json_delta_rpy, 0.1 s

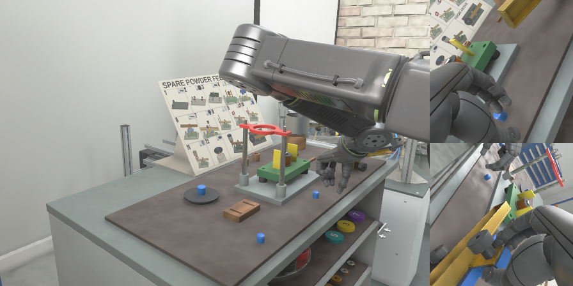R 387 -357 122, 30 -1 -95, 18 98 5, 22, tips 14 22 104, 19 57 105, 5 56 105, -9 36 47, -18 35 43. L 343 -92 53, 5 -3 -100, -87 49 -6, 25, tips 12 -21 105, 20 -58 105, 5 -58 106, -8 -34 56, -17 -33 50. Base. Camera 29 688 397, 64 -71 -29, -75 -67 0

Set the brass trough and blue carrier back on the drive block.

{"right": {"position": {"x": 9.6, "y": -2.0, "z": -2.9}, "rotation": {"roll": 0.2, "pitch": 3.0, "yaw": 0.0}, "grip": 0.09}}
